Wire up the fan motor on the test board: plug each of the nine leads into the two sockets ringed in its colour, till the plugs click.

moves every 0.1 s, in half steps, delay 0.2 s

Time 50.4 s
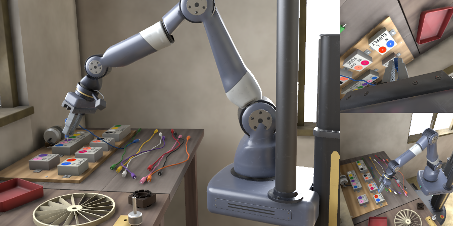C512 R414582571450587504459481411011e517490564

R496536500525478512500
R497534499520482507500
R498530501515488506500
R498524501508494502500
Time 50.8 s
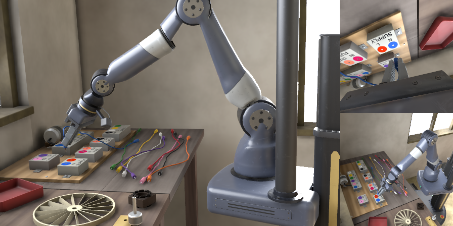C512 R412591571441580512477498403011e513492562

R500516500503498501500
R501506502
hold
hold
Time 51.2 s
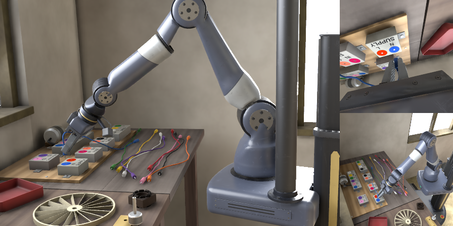C512 R411595571439579513480501402011e511493562

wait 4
R502498504
hold
hold
hold
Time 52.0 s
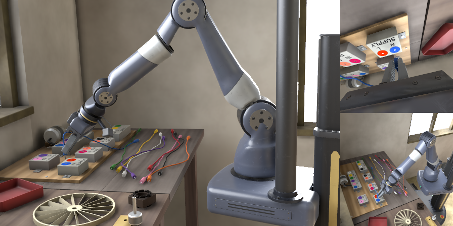C512 R411595571440579513480501402011e511493562

R502502499
R504506498
R504510498
R503516496
R501522497
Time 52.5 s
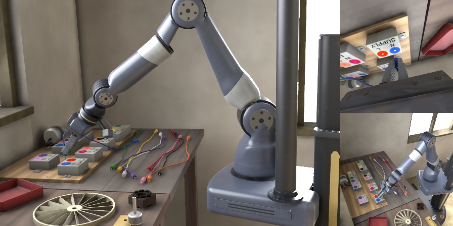C512 R411596571440579513480501402011e510493562

R502526499
R503528501
R503532501499500498500
R503530501497500495500
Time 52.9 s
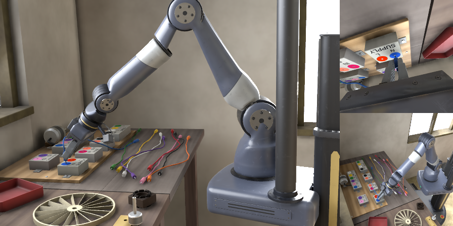C512 R411600571439578513480501402011e508495562

R503528501
R503530501499500494500
R503528501
R503516501500500496500
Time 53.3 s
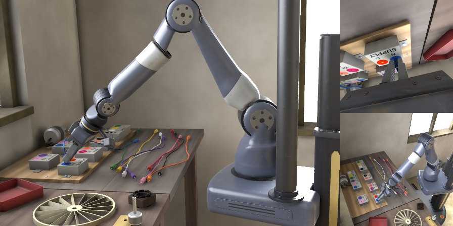C512 R411602571439578512480500402011e506496562

R503504501501500497500
R503498501
R502494499
R502496499
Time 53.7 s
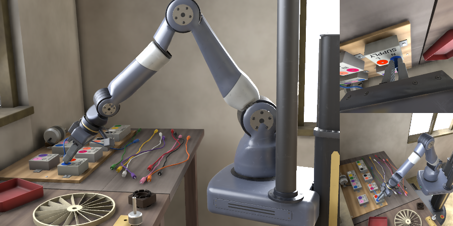C512 R411602571439578513480501402011e507496562

R503498501
hold
hold
R503498501500500500513
hold
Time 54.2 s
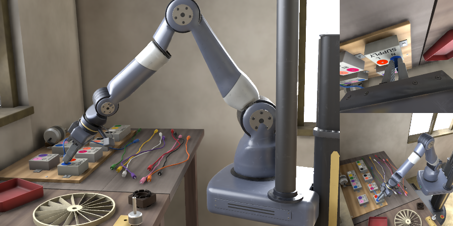C512 R411602571439579513480501402011e507496562

hold
hold
R504496500
R511488499
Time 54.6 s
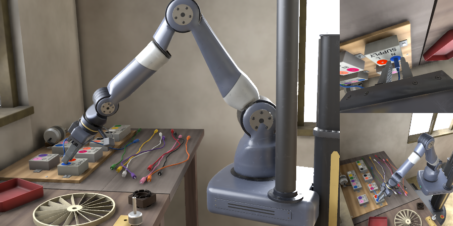C512 R411602571440579513480501402024e507496562

R519478497497502499500
R525466496494504497500
R529462495487510493500
R529464495483516489500
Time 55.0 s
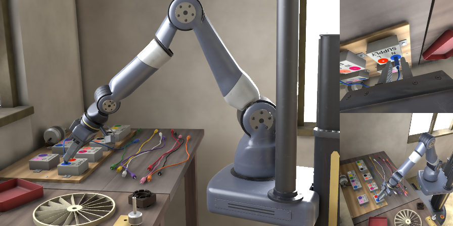C512 R413600570440579513480500402024e509494562

R526468493478520485500
R523470492475520484500
R522470495475520484500
R524472498475520484500
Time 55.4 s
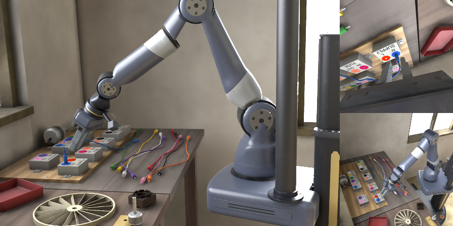C512 R419592569447585509469490405024e516490562

R524474503475522484500
R525478509475522484500
R526486513474520482500
R526494518473520483500
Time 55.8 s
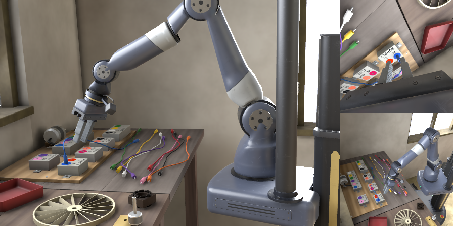C512 R424586568459591499453478415024e520488563

R526500522475522484500
R525502525475522484500
R522504524475520484500
R522508527475520484500
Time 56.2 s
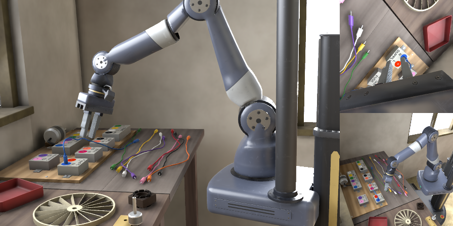C512 R429584572470594486436470429024e520488567

R520510528475522484500
R519510526475522484500
R518510524475520484500
R518512524475520484500
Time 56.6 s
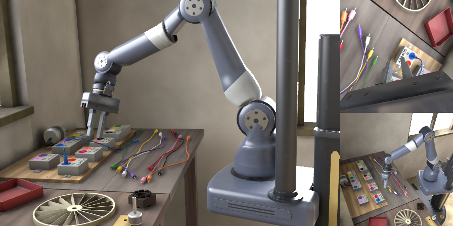C512 R434586578479594473422467447024e517490573

R519514526475520484500
R516514525475522484500
R516514525475522484500
R516516525475520484500
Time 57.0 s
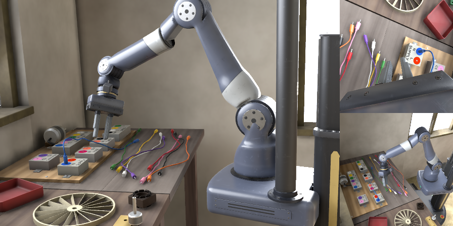C512 R437589583485589458411469466024e514494580

R515516524475520484500
R516518521475522484500
R514520522475522484500
R513522520475520484500
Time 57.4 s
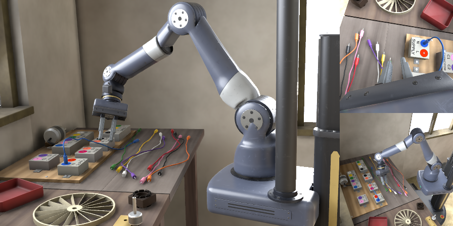C512 R440593589488582444404476486024e510499588

R512524518475520484500
R512526518475522484500
R511526517476520486500
R511526517482516487500
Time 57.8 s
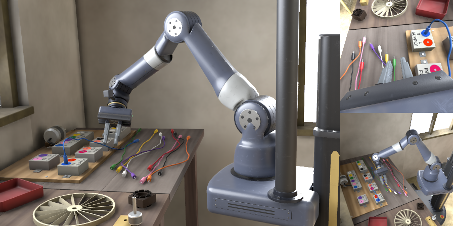C512 R443599594487570430401490508024e506507598

R510522515489510492500
R507516510494504497500
R505510504
R503504501
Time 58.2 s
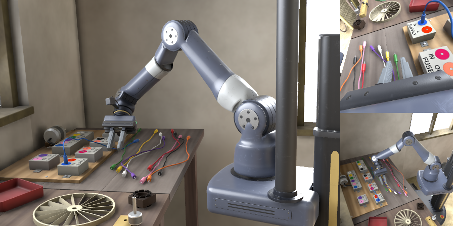C512 R445604597485562423402499519024e504511603

hold
hold
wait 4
R501502490500502500497
R503508480
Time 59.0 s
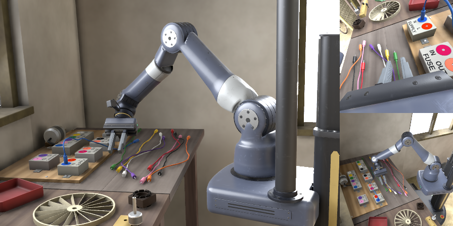C512 R445605598485561423402500519024e504513604

R502516470
R500522462500502500500
R497524461
R497522470
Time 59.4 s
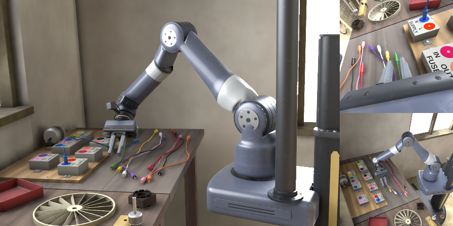C512 R445607594484561423402500520021e503512603

R499520482
R501518490
R503510496
R502506499
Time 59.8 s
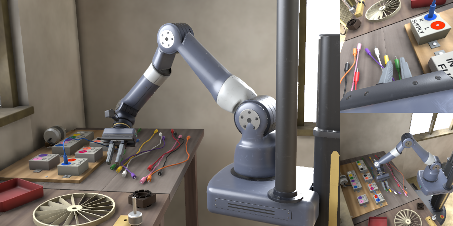C512 R445613587484561423402500521021e501513601

hold
hold
R501500502500500500479
hold
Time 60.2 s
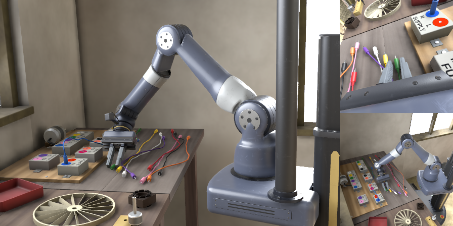C512 R445614587484561423402500521021e500514601

hold
R504500498
hold
hold
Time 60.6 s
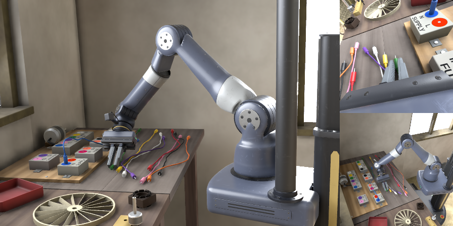C512 R444614587484561423402500521011e500514601

R504492498
R503480501503498501500
R499464503507494505500
R498450505514490508500
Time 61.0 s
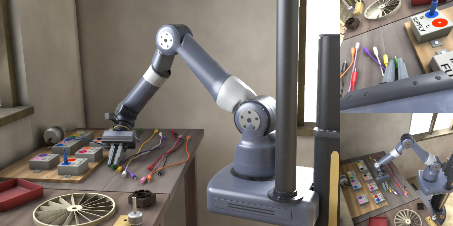C512 R445613587484562423402500520011e500514601

R498440508518484513500
R494436510522480515500
R490436515525478516500
R489436517525478516500
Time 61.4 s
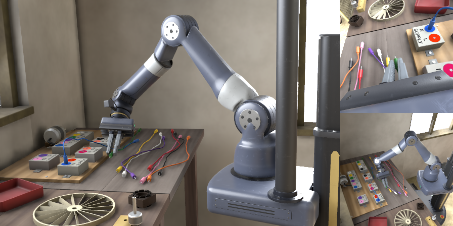C512 R443601589486570430401489509011e506505595

R487442523525480516500
R481446528525478516500
R476454536525478516500
R473460542525478516500
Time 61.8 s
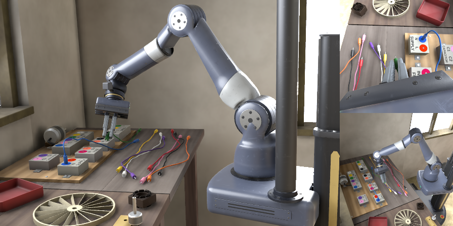C512 R441589593487580441403478492011e510500590

R470468546525480516500
R468474549525480516500
R464478551526480518500
R464482551526480518500
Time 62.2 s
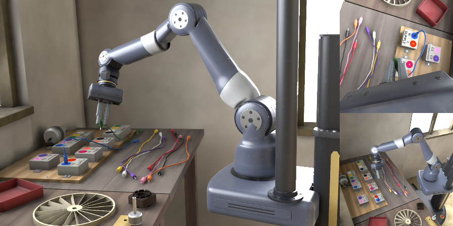C512 R434581602485588455409470471011e511499589

R465486553526478518500
R465490553525478516500
R463490554526480515500
R463492554525480516500
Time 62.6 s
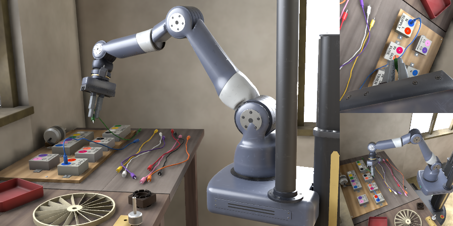C512 R426578614480593469420466451011e509501590

R464494556525478516500
R463496557526478518500
R464498556526480518500
R464498556526480518500
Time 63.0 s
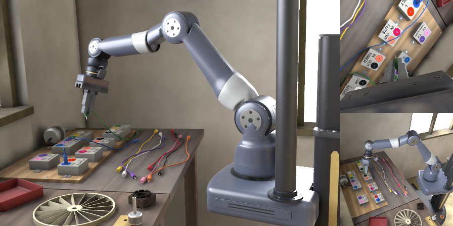C512 R417576626473595483433469432011e505505593

R463500554526480518500
R462504555526478518500
R463512554525478516500
R465518553526480515500
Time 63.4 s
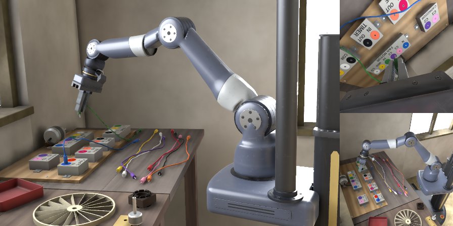C512 R408577638462592496449475418011e502508596

R472528545526480518500
R475538538526480518500
R483548527525480516500
R489556517522480515500
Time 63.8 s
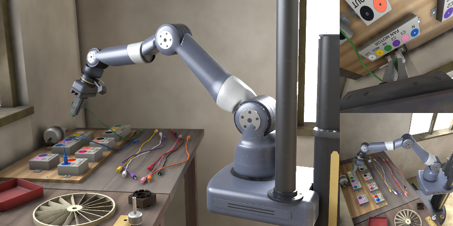C512 R400583650449585508468489406011e499514600

R494552510518484513500
R497544506514490508500
R499530503
R501516502501498502500
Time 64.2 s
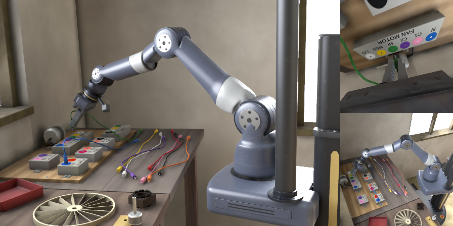C512 R398595653440579513480501402011e498517602

R503506501
hold
hold
hold
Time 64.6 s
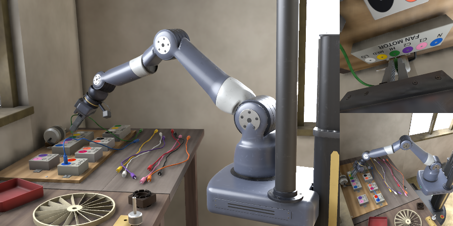C512 R398598653439578513481501402011e498518602

R500498500
R498502501
R498508501
R500512500
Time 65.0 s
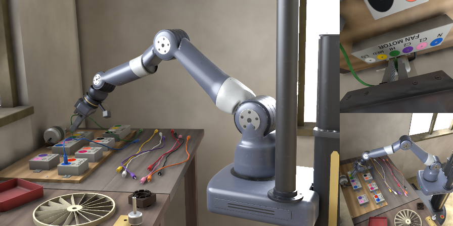C512 R397598653439578513481501402011e498518602

R502516499
R502520499
R502526499499500498500
R502526499498500496500
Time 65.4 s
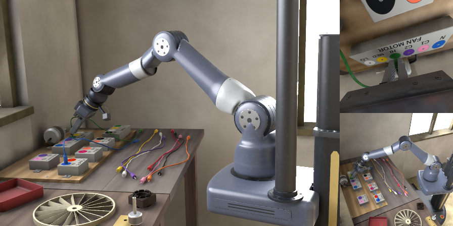C512 R397601653439578513481501402011e497519603

R502528499497500495500
R502528499
hold
R502526499
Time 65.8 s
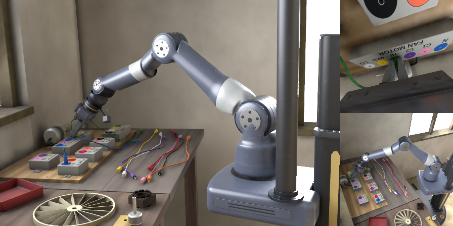C512 R397602653439578512481501402011e496521603

R502516499500500496500
R502504499499500498500
R502496499
R502492499
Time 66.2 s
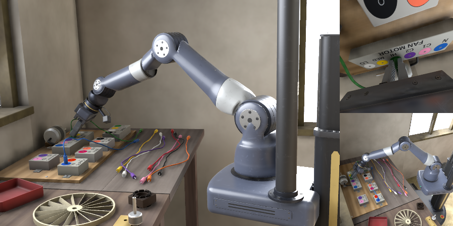C512 R397602653439578513481501402011e496521603

R502494499
R502496499501500502500
R502498499
hold
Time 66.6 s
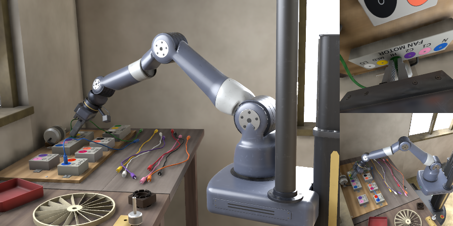C512 R397602653440579512481500402011e496520603

hold
R502498499500500500514
hold
hold
hold
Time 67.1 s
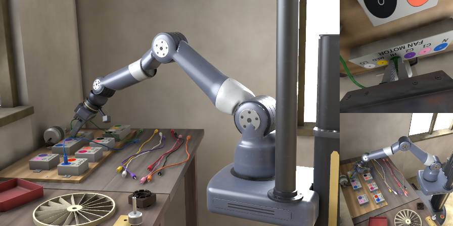C512 R397602653439579512481501402016e496520603

R504494500
R511488499
R519476497502498499500
R528462494504494495500
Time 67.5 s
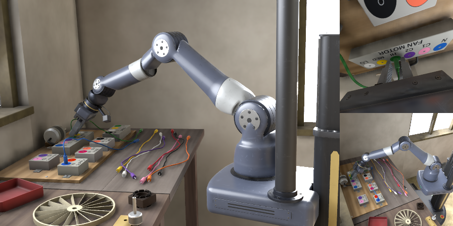C512 R398602653439579512481501402025e497520603

R536454494508490489500
R538452495511484483500
R537456496514480479500
R537458501515478478500
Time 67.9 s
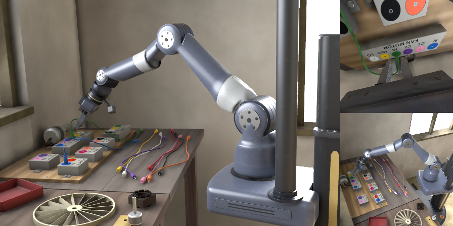C512 R405592652445582513489508401025e502512600

R538460507515476478500
R541468517515476478500
R542476523515476478500
R543482529517476477500
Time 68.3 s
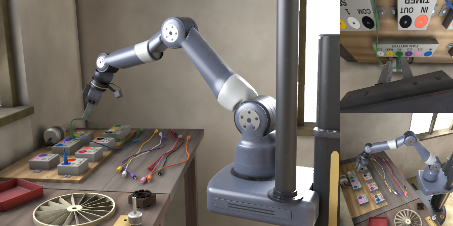C512 R412585653455588514506518402025e504509599

R543486533517476477500
R542490536515478478500
R542494536515478478500
R541496537517476477500
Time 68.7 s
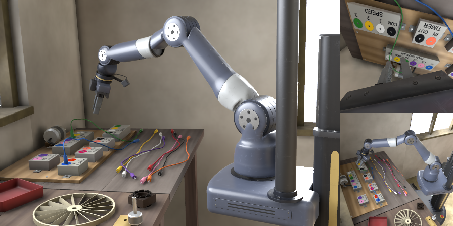C512 R422581661469593519530528409025e506508600

R538496536515476478500
R539496538515478478500
R540498540518478479500
R539502538518476479500
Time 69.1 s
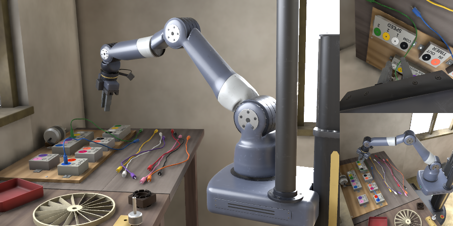C512 R429581669480595525549532419025e506509602

R538504536515476478500
R536506537515478478500
R537510539517478477500
R537514535517476477500
